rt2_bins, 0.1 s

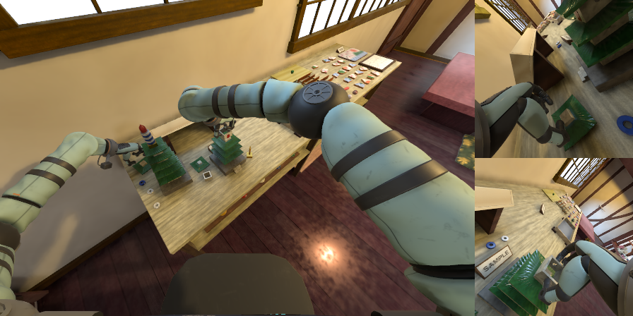R 569 46 175, 0 1 -100, 65 -76 0, 21, tips 13 16 91, 14 61 92, 5 37 53. L 540 416 49, 0 0 -100, -81 59 0, 21, tips 14 -16 91, 13 -63 92, 5 -36 62. Base. Head 0 46. Camera 141 3 596, 60 0 -80, 0 -100 0

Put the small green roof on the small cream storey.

0 128 128 126 128 128 128 238 128 128 128 128 128 128 128 128 128 128 127 122 128 128 128 197 128 129 129 127 127 129 128 128 128 128 128 128 128 128
